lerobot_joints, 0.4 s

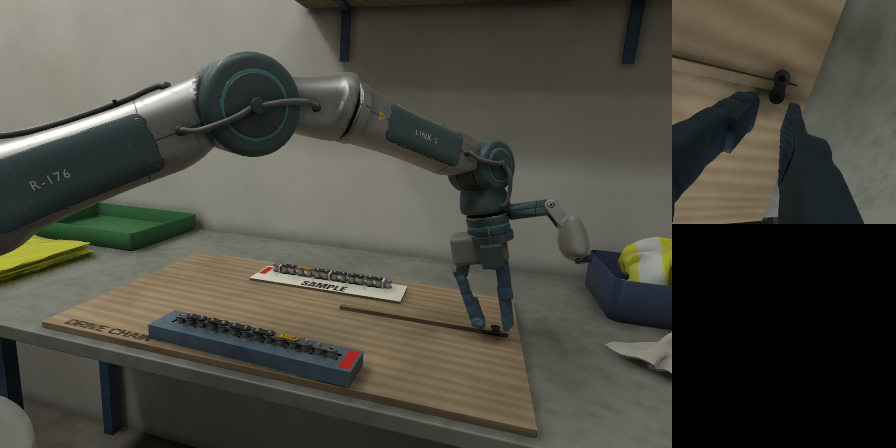R joints 54 60 46 -11 64 140, 455 -663 48, -5 -24 -97, -16 -96 24, 24. Torso joints 64. Base. Camera -247 -481 345, 97 13 -22, 14 -99 5
{"j1.pos": 54.2, "j2.pos": 59.9, "j3.pos": 46.5, "j4.pos": -11.2, "j5.pos": 64.1, "j6.pos": 139.5, "grip.pos": 27, "t1.pos": 64.3, "forward.pos": 0.0, "left.pos": 0.0, "turn_left.pos": 0.0}

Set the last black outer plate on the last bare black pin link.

{"j1.pos": 54.2, "j2.pos": 60.8, "j3.pos": 46.9, "j4.pos": -11.7, "j5.pos": 62.5, "j6.pos": 139.4, "grip.pos": 18, "t1.pos": 64.2, "forward.pos": 0.0, "left.pos": 0.0, "turn_left.pos": 0.0}
